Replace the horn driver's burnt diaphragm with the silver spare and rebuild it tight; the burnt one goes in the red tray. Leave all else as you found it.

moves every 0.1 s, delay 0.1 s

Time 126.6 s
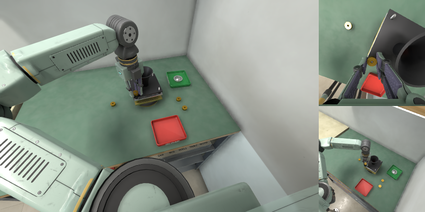C552 R473597351500600500562500579024e416541281 E485552

R501499499500442500500e500501500
R501499499500443500500e500500500
R501499499500446500500
R501499499500465500500
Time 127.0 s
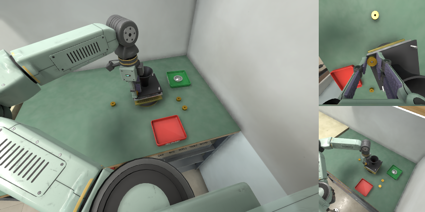C552 R473597351500600500485500599024e416540281 E485552

R501499500500486500500
hold
hold
R501499500500503500510
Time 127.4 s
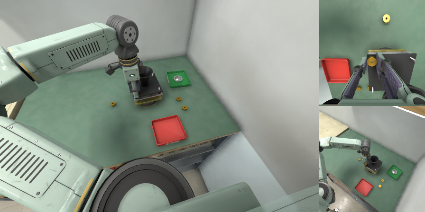C552 R473597351500600500473500596024e417538280 E485552

R500499500500508500507
R500499499501526500500
R500499500502545499500
R500501500502555499500e492525503
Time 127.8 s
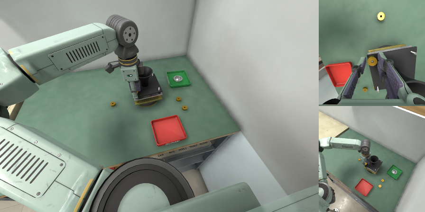C552 R473597351501600501507499600031e415542281 E485552

R500501500502558500500
R500500500503558501500
R500500500503556501500
R500500500502556502500e496522505
